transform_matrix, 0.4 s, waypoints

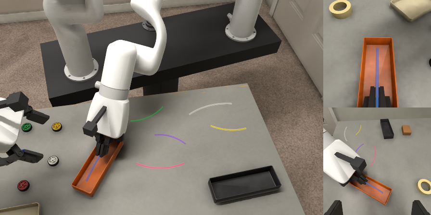R 500 -448 224, 17 71 -68, 97 -24 0, 88. L 466 -327 55, 46 -41 -79, -66 -75 0, 4. Camera 905 -312 782, -57 20 -80, 33 95 0
right matrix: 0.162 0.971 0.175 0.500 0.662 -0.238 0.710 -0.448 0.732 0.000 -0.682 0.224; gripper: 0.088
left matrix: 0.587 -0.664 0.463 0.466 -0.523 -0.748 -0.409 -0.327 0.618 -0.002 -0.786 0.055; gripper: 0.004

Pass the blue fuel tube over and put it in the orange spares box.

right matrix: 0.162 0.971 0.174 0.499 0.662 -0.238 0.711 -0.448 0.732 0.000 -0.682 0.224
left matrix: 0.588 -0.675 0.445 0.467 -0.540 -0.737 -0.406 -0.328 0.603 -0.002 -0.798 0.034; gripper: 0.000
